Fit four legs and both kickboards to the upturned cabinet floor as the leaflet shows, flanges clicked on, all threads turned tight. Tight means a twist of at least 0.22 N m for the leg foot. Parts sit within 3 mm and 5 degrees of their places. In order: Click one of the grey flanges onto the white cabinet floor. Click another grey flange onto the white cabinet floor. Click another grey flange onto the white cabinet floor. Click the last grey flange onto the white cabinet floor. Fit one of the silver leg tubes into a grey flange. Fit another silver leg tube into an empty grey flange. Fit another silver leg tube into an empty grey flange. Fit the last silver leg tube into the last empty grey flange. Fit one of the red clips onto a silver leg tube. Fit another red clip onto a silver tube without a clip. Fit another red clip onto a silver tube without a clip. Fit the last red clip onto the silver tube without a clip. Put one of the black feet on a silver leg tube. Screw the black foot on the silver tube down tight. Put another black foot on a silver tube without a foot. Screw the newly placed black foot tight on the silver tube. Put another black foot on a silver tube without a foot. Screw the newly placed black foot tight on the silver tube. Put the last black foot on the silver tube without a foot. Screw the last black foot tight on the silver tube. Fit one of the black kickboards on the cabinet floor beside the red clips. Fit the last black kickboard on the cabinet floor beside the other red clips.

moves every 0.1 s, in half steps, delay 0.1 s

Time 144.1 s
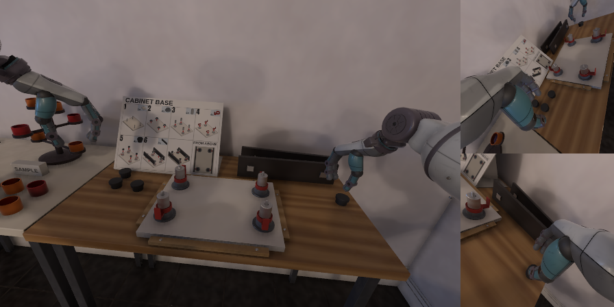C525 R598585394499600500474500597045t522526653i534591654m509592654e611541257 L400552380500600501431501428052t521478653i534406655m509406655e300530288

R518508499500494498500i500501500m500501500
hold
R500500500
hold
R500502500
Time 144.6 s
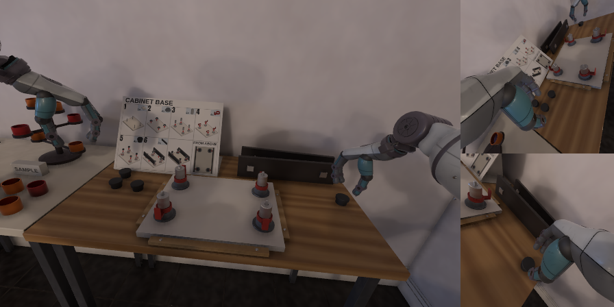C525 R603587394500600500468500595051t521523654i534593655m509594655e611542258 L400552380500600501431501428052t521478653i534406655m509406655e300530288

R498512500
R498526498
R498538498
R500542498
R500540500
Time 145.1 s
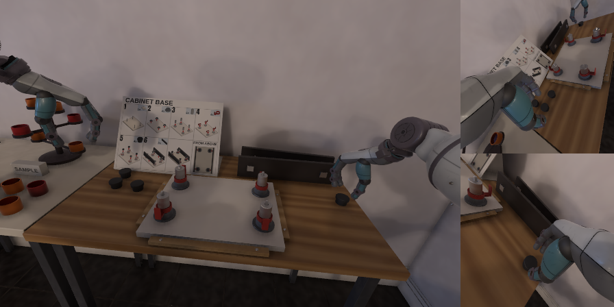C525 R603591394500600500468500595051t521523654i534593655m509594655e611545257 L400552380500600501431501428052t521478653i534406655m509406655e300530288

R500536500t500502500i500498500m500498500
R500526500t500504500m500499500
R500520500t500510498i500495499m500496499
R500512500t500502500i500498500m500499500
Rt500498500i500501500
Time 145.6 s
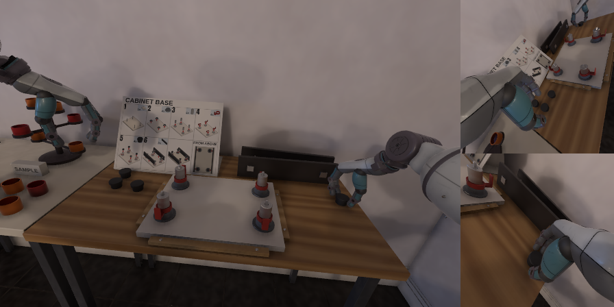C525 R603599394500600500468500595044t522527653i534591655m509592654e611549257 L400552380500600501431501428052t521478653i534406655m509406655e300530288

Rt500495500
Rt500501500i500498500m500499500
Rt500506500i500494500m500495500
Rt500509500i500491500m500492500
Ri500493500m500490500
